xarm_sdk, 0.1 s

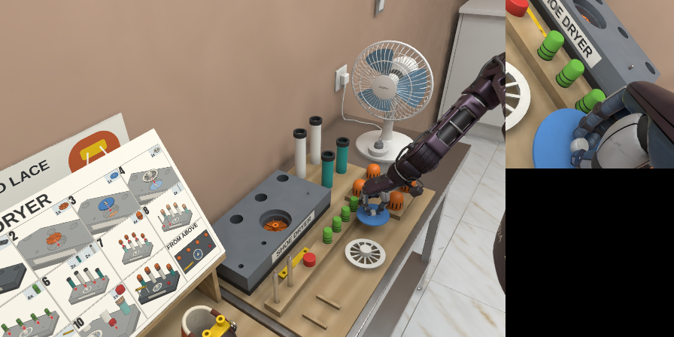R 319 -334 74, 0 0 -100, 100 0 0, 8, tips 12 27 105, 21 47 106, 5 48 105, -8 34 48, -18 35 43. Base. Camera 322 514 794, 30 -77 -57, -95 -31 -8
arm.set_servo_cartesian([318.8, -333.7, 73.9, 179.9, 0.1, 89.8])
arm.set_gripper_position(82)
arm.move_thumb(11.8, 27.2, 104.6)
arm.move_index(21.1, 47.5, 105.9)
arm.move_middle(5.3, 47.7, 104.7)
arm.move_ring(-8.3, 34.1, 48.5)
arm.move_little(-18.3, 34.7, 43.4)
base.move(0.0, 0.0, 0.0)

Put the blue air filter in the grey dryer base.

arm.set_servo_cartesian([350.1, -320.8, 102.0, 180.0, 0.0, 89.9])
arm.set_gripper_position(0)
arm.move_thumb(14.3, 43.2, 99.1)
arm.move_index(18.2, 36.8, 102.0)
arm.move_middle(4.7, 41.7, 101.7)
arm.move_ring(-8.3, 34.3, 48.1)
arm.move_little(-18.1, 34.9, 42.9)
base.move(-0.1, -0.1, 0.0)
